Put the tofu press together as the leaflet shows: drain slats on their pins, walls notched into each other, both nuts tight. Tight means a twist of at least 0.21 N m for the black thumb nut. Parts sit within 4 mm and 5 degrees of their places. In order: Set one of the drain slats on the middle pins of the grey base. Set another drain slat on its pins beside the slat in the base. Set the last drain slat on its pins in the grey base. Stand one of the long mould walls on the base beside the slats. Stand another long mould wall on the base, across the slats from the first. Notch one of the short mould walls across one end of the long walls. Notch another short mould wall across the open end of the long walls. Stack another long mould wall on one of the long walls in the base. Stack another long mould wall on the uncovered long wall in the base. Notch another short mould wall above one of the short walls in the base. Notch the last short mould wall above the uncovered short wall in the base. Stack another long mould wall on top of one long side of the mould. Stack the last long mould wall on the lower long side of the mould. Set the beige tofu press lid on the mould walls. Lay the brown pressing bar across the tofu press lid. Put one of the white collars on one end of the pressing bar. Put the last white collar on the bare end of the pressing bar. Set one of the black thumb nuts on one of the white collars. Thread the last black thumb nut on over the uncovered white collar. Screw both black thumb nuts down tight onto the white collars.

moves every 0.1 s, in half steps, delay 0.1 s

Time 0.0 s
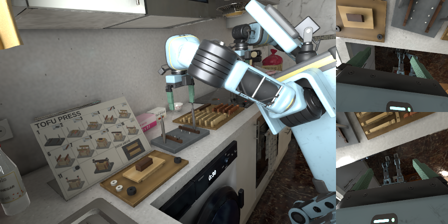C517 R597543523501600500573499568110e666506550 L509557451500600501573499569110e527511376

hold
B503501505
B510504519
B520508537
B529511551
B534514560
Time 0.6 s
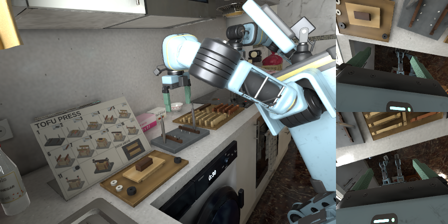C517 R581543521500600501566499575110e647506554 L501557440500600501566499575110e525511367

B536515564
B533514561
B528511552
B519508536
B510504518
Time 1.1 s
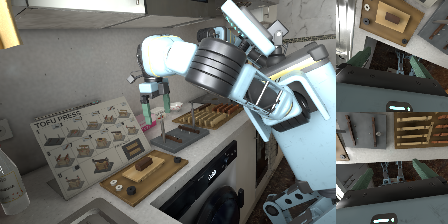C517 R548544512501600501550499586110e610506557 L486557417500600501550499587110e524511352

hold
hold
hold
hold
hold
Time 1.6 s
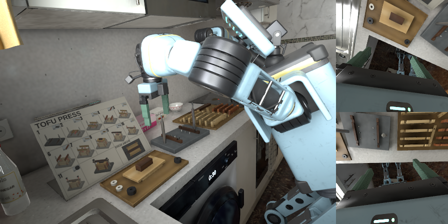C517 R547543511500600501549499587110e604506557 L486557415500600501548499588110e524511349

hold
hold
R504508514500504500500 L505502486500496500500
R505518531500510500460 L509504465500490500460
R509532559500520500460 L520508435500480500460
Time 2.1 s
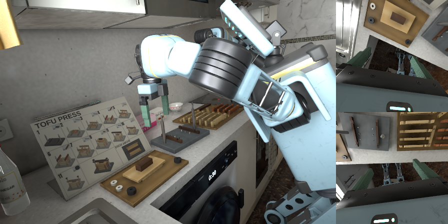C517 R547545513501600501551499586110e604506558 L486557413500600501546499589110e525512348

R513544584500528500460 L529512408500470500460
R517556604500538500460e555536552 L534514386500462500460
R518558607500542500460e561534549 L536514385499458499467
R513540573500530500462 L525512421499470499500
R505518534500514500500 L512508462497486500500
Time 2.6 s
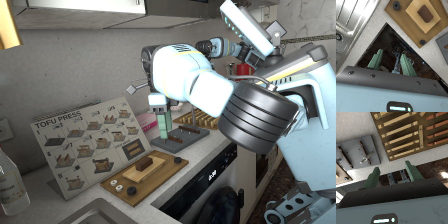C517 R551558536500600500574500567070e616515570 L494560387500600502518498598046e533530328

R501508517500506500500 L503506481497492500500
R501506514500506500500 L502504486499494499500
R502508513501506499500 L505502486499494499500
R502508513500506500500 L505502486500494500500
R502508513500506500500 L503504484500494500500
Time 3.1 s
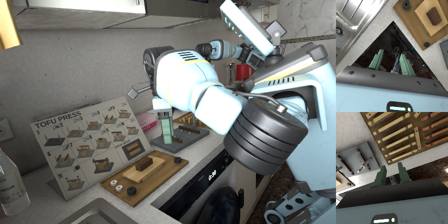C517 R551560541501600500579499562032e619517572 L495562382500600501511499599046e535537324

R502508513500506500500 L505504483500494500500
R502508513501506501500 L503504484500494500500
R501506514501504501500 L505504486500494500500e508508494
R501506514500504500500 L505502486500494500500e512502492
R504508514500506500500 L505502483499494501500e514504491
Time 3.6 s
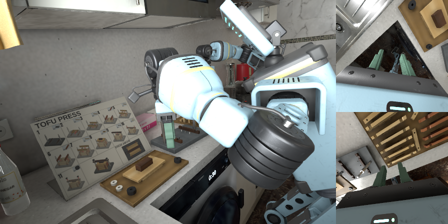C517 R552562545500600500582500557032e621519574 L497563378500600501505499600046e537542322

R504508514500506500500 L505504483500492500500e514504491
R502506513500506500500 L503504484500492500500e514502491
R501508514500506500500 L505504486500494500500e511502494
R501508514500506500500 L505504486500494500500e515498492
R502510518500508500500 L503508487500492500500e515498492
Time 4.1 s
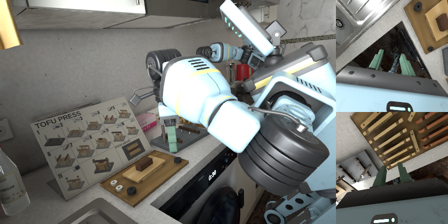C517 R552565548500600500585500552032e623521575 L498564374499600501499499600046e541543320

R509528550500522500500 L489538509500478500500e500504500
R514546587500538500500 L474568533500462500500e474528511
R513544579500534500500e523518513 L475560534499464499500e472524513
R507522541500518500500e517512507 L484526524500480500500e491488508
R504508517501508501500 L490510518500490500500e499466504
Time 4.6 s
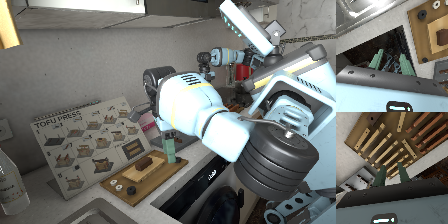C517 R555573563501600500595499532032e629525578 L494575379500600500476500597046e538547321

R505506512500506500500 L491504519500494500500e496462507
R502508515500506500500 L491506519500494500500e498462509
R501510517500506500500 L491508516500494500500e502464507
R502508515500506500500 L492506515500494500500
R504508514500506500500 L492506515501494501500
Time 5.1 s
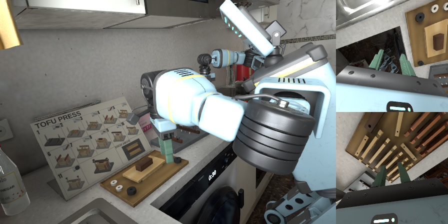C517 R556575567500600500597500526032e631527579 L491577384500600500469500595046e538534323

R502508515500506500500 L492506515501494501500
R502510515500506500500 L492508515500494500500
R502508515500508500500 L491506513500492500500
R502508515500508500500 L492506515500492500500
R501508514500506500500 L492506515500494500500
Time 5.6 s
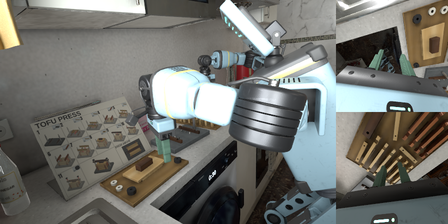C517 R556577571500600500598500520032e632528580 L489578387500600500463500593046e537529326

R502508515500506500500 L492506515500494500500
R502508515501506501500 L492506515501494501500
R505518534501514501500 L482510532500486500500
R511536566500526500500 L464518564500472500500
R514552593500534500500 L449524594500460500500
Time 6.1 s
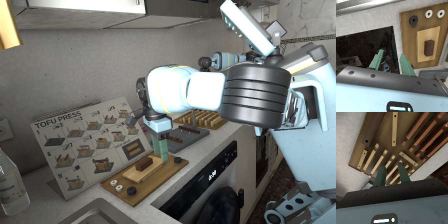C517 R558582580500600500600500507032e634532581 L484581395500600500451500587046e531518336

R516558600500534500500e512524508 L440526610500456500500
R515550591500530500500e503518505 L439526614501456501500
R511534566501518501500e503510503 L443524607501462501500
R508522539501508501500e500510503 L449522594501468501500e447516592
R504508517 L464516567501480501500e461532553
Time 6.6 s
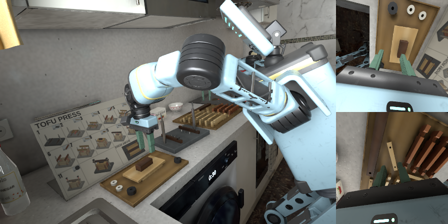C517 R561593600500600500599500485032e636536583 L469588423501600499423501564046e515510366

L478510540e475530526
R499498499 L490502518
hold
hold
R500502500
R501514499
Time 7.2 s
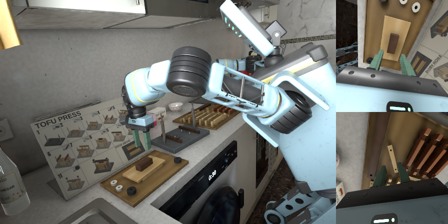C517 R561594601500600500599500485032e636537583 L466589429500600500421500561046e512514370

R501528499499498499500
R504546498
R504556498499498499500
R504558498
R500550497
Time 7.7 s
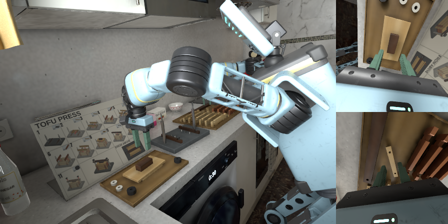C517 R562603601501600499599499486032e635540583 L466589428500600500421500561046e512514370

R500540497
R500532500500498500468
R500518500
R500506500
hold
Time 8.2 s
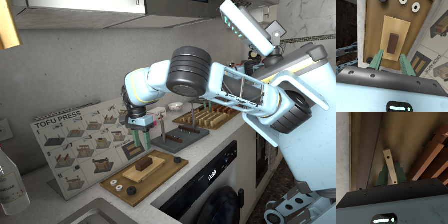C517 R562613600501600499599499487016e635544584 L466589428500600500421500561046e512514370

R500496500
R500486500
R499474499e500482500
R493458493500502500500
R482446481500506500500
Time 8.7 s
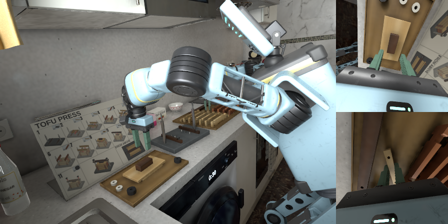C517 R562610600501600499599499487015e635543584 L466589428500600500421500561046e512514370

R456446456500510500500
R429452432500514500500
R411466416500518500500
R405480411500520500500e410478471
R404486409500520500500e407478463
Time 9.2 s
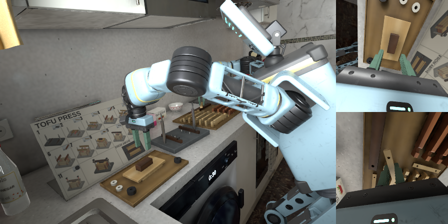C517 R545597584501600499597499475015e618535579 L466589428500600500421500561046e512514370

R404486409500522500500e405484456
R405486408499522501500e408488450
R408486408499522501500
R416486402500522500500
R424484393501522501500
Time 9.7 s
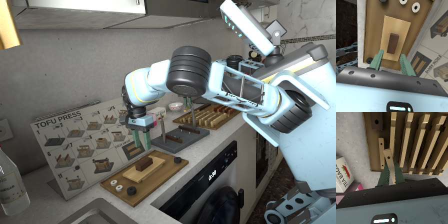C517 R522593562501600499590499457015e598532568 L466589428500600500421501561046e512514370

R444486386500522503500
R462486378499522501500
R478484374500522500500e460474443 L500500500
R488486369500520500500
R495490367499520501500
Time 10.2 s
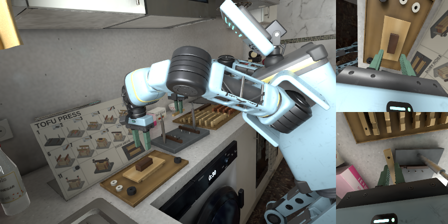C517 R508589531500600500580500439015e582529551 L466589429500600500421500561046e512514370

R495500373497520500500
R497528395499516499500
R497556422500514500500
R499558456
R499540483
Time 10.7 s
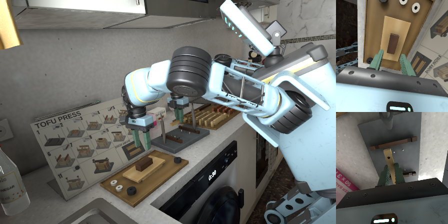C517 R507596500500600500568500427015e572530537 L466589428500600500421500561046e512514370

R500520497
hold
hold
hold
R501510501501502499500
R504522501
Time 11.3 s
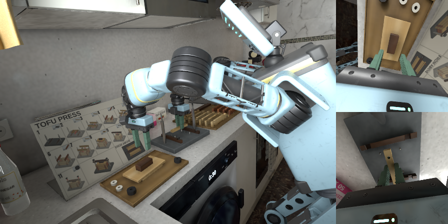C517 R507599499500600500568500427015e572531537 L466589428500600500421500561046e512514370

R504526501
R503522503
R501518501
R501518499
R501518499
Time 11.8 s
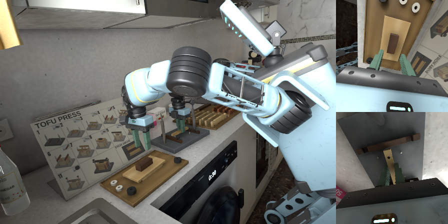C517 R508605499500600500567500426015e571534538 L466589428500600500421500561046e512514370

R500518500501500499500
hold
R500504500
hold
hold
R500500500500500500510
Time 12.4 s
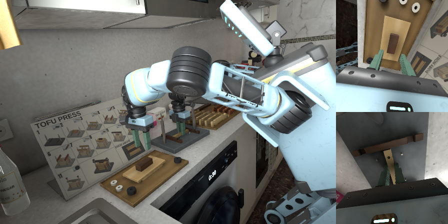C517 R508608499501600501567500426015e571535537 L466589428500600500421500561046e512514370

R500500500500500500507
hold
hold
R500494500
R500484500
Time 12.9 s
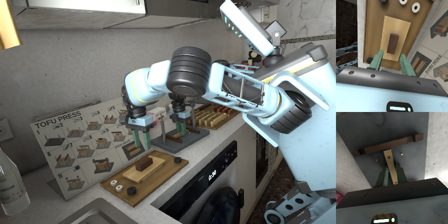C517 R508608499501600501567500426022e571535538 L466589428500600500421500561046e512514370

R500466500e504478498
R500446500e505468494
R501422501500498500510e513458498
R506400505500492500500e516454500
R512382516500480500500e526448510
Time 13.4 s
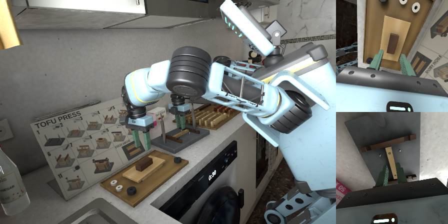C517 R508594499501600501568500427032e574526537 L466589428500600500421501561046e512514370

R527390530500466500500e535450523
R545406548500456500500
R562430566500452500500
R573460578499450499500
R576488581500450497500
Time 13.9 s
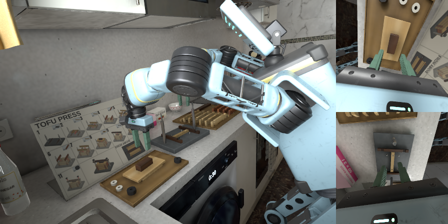C517 R517570509500600501587501451032e584517547 L466589428500600500421500561046e512514370

R574508582501450499500e574512576
R574518579500450500500e579518573
R574524579500450500500e579524568
R573526578501450499500e580528560
R573526578501448499500
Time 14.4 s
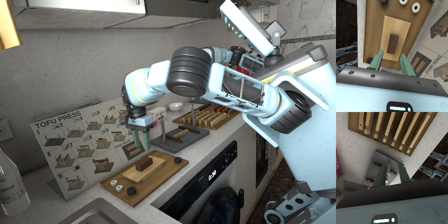C517 R537571531499600500600501496032e605520567 L466589428500600500421500561046e512514370

R573526578500450497500
R573526578499450499500
R577530579500450500500
R576538581501450499500e597538530
R577548582501450499500e593542521
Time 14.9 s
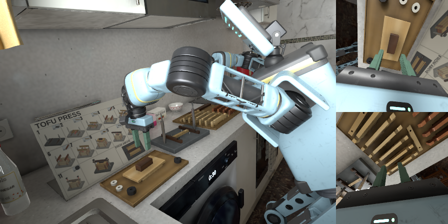C517 R557579552500600500590501543032e628531580 L466589428500600500421500561046e512514370

R568556571501454499500e582540514
R556566558501460499500
R535562539501472499500
R517548520
R505528507500496500500
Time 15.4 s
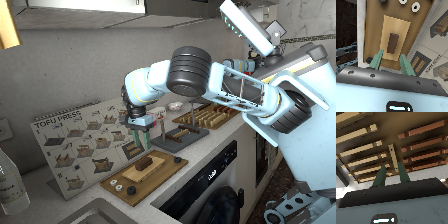C517 R574594568501600500568500574032e648542584 L466589428500600500421500561046e512514370

hold
hold
hold
R500516500
R500532500
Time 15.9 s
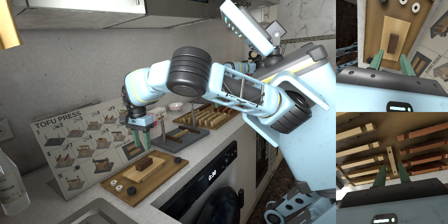C517 R574598569501600500566500575032e649543584 L466589428500600500421500561046e512514370

R500546500
R500548500
R501546499
R500536500500500500468
R500520500
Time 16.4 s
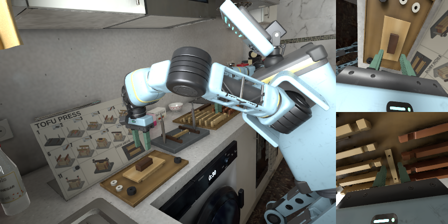C517 R574609569501600500566500575032e649547584 L466589428500600500421500561046e512514370

hold
hold
R500498500
R500488500
R499472499
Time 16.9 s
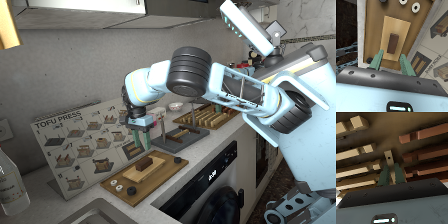C517 R575611569501600500566500575015e649547584 L466589428500600500421500561046e512514370

R494454498500504500500e494480500
R486440495501510499500e486472498
R454430483500524500500e454466497
R422434471500540500500e419458492
R396454458500550500500
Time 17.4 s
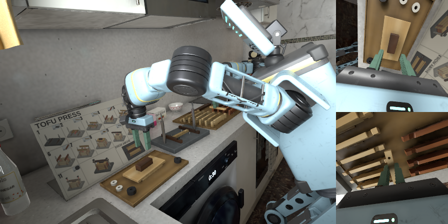C517 R568596567500600500576500565015e644542584 L466589428500600500421500561046e512514370

R381478453500554500500
R377492452499556501500
R380496455500558503500
R384496450501560501500
R389494444501560501500e393488440
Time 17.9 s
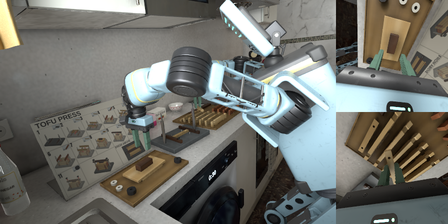C517 R536591555501600500598499519015e613535576 L466589428500600500421500561046e512514370

R398496431500560503500e401488434
R411496416500560503500e411488429
R430496398500560500500
R445494384500558500500
R454500377501558501500
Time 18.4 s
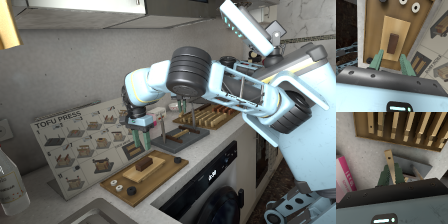C517 R512589532501600500593499463015e586532558 L466589428500600500421500561046e512514370

R460510379501556501500
R469536400500548500500
R479560425499540501500
R488558460499524501500
R495542488
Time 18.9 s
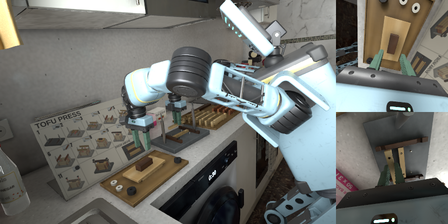C517 R504598506501600501569500427015e572534540 L466589428500600500421500561046e512514370

R499522499500502500500
hold
hold
hold
R500506500
R500512500499500501500e503498503
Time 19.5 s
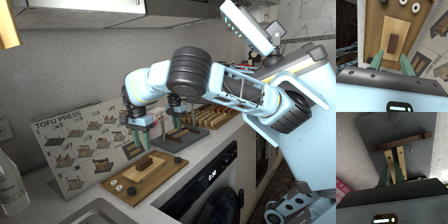C517 R503602505501600501567500426015e571537538 L466589428500600500421500561046e512514370

R500516500
R500514500
R500518500
R500518500
R500512500
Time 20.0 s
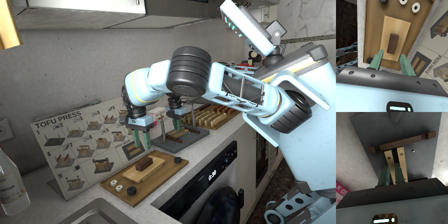C517 R503606505500600501567500426015e571538539 L466589428500600500421500561046e512514370

hold
hold
R500502500500500500510
R500502500500500500507
hold
hold
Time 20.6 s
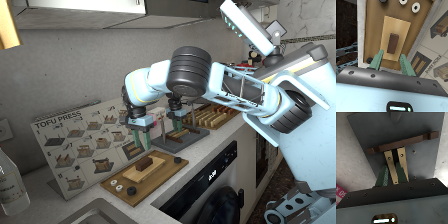C517 R503607505500600501567500426022e571539539 L466589428500600500421500561046e512514370

R500492500
R500482500
R502466510500498500500
R507450525
R514448553500496500500
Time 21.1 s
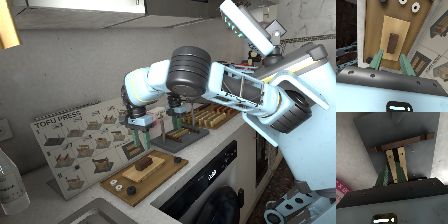C517 R504602507500600501568500427022e571537539 L466589428500600500421500561046e512514370

R524460591500494500500
R532480617499494499500
R534492627499492499500
R533500626500492500500
R533502626500492500500e550504555
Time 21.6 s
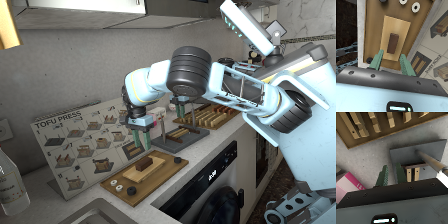C517 R512595537500600500572500431022e585534558 L466589429500600500421500561046e512514370

R534502627501492499500e548504548
R535502630501492499500e546506541
R533506620500492500500
R531508610500494500500
R523514585500496500500
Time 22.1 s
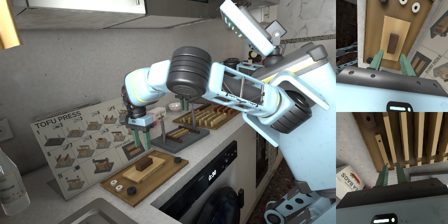C517 R521596569501600499577499437022e597537568 L466589428500600500421500561046e512514370

R514520553
R506518524
hold
R499500501
hold
R500500500
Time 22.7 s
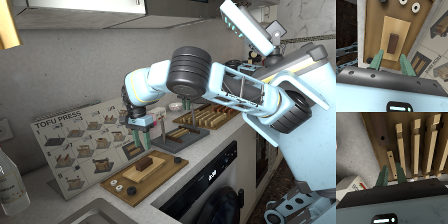C517 R523599577500600499578499437022e599539570 L466589428500600500421500561046e512514370

R500508500501500499500
R500522500
R500538500
R500548500
R500548500
R500542500
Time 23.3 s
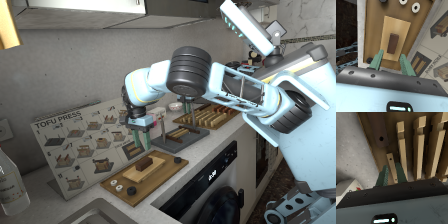C517 R523607577501600500578499437022e598543570 L466589428500600500421500561046e512514370

R500528500500500500478
hold
hold
hold
R500494500
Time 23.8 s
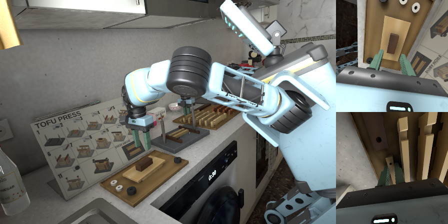C517 R523613577501600500578499437015e598546570 L466589428500600500421500561046e512514370

R500484500
R499466499
R498450496
R493434481e495460490
R485418454500502500500
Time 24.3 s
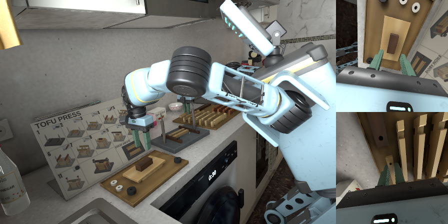C517 R523604576501600500578499437015e598543570 L466589428500600500421500561046e512514370

R476422425500504500500
R469446400501506499500
R464472387501506499500
R463488379500506500500
R469496376499506501500
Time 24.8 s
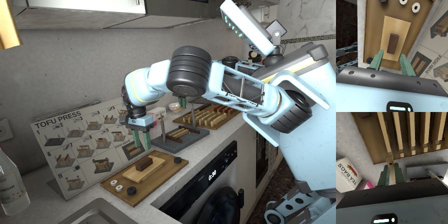C517 R515590552502600501575499434015e591533563 L466589428500600500421500561046e512514370

R476498374499506501500e459486453
R486500375500506500500e465484453
R498500375500506500500e469486456
R508502373500506500500e473486458
R521512374500506500500e475488459
